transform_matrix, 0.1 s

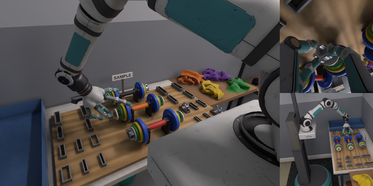R 592 170 112, 0 -52 -86, 1 -86 52, 158, tips 0 -43 146, 22 -5 150, 69 95 129, -69 94 129, -22 -5 150. Base. Camera -9 324 561, 76 -41 -50, -46 -89 1
matrix: 1.000 0.005 -0.002 0.592 0.003 -0.855 -0.518 0.170 -0.004 0.518 -0.855 0.112; gripper: 0.158; thumb: 0.000 -0.043 0.146; index: 0.022 -0.005 0.150; middle: 0.069 0.095 0.129; ring: -0.069 0.094 0.129; little: -0.022 -0.005 0.150
base: 0.000 0.000 0.000

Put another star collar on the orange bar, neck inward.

matrix: 1.000 0.006 0.003 0.592 0.007 -0.855 -0.518 0.170 0.000 0.518 -0.855 0.113; index: 0.010 -0.004 0.145; ring: -0.069 0.095 0.129; little: -0.009 -0.004 0.145
